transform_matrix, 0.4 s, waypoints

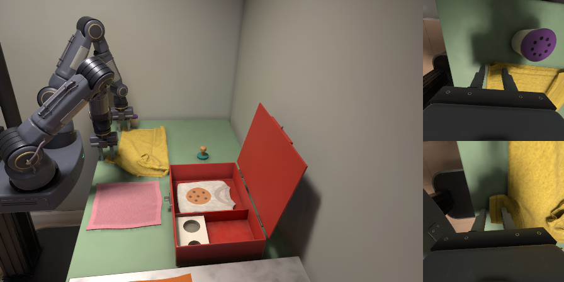R 272 98 16, 5 0 -100, 100 0 5, 34. L 325 369 14, 5 0 -100, 100 0 5, 38. Base. Camera 493 -1103 815, 18 84 -51, 98 -16 7
right matrix: 0.005 0.999 0.053 0.272 1.000 -0.005 -0.001 0.098 0.000 0.053 -0.999 0.016; gripper: 0.034
left matrix: -0.001 0.999 0.050 0.325 1.000 0.001 0.001 0.369 0.001 0.050 -0.999 0.014; gripper: 0.038
base: 0.000 0.000 0.000

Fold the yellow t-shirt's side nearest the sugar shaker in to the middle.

right matrix: 0.005 0.999 0.054 0.274 1.000 -0.004 -0.002 0.098 -0.002 0.054 -0.999 0.014; gripper: 0.026
left matrix: -0.001 0.999 0.054 0.328 1.000 0.001 -0.007 0.369 -0.007 0.054 -0.998 0.013; gripper: 0.029
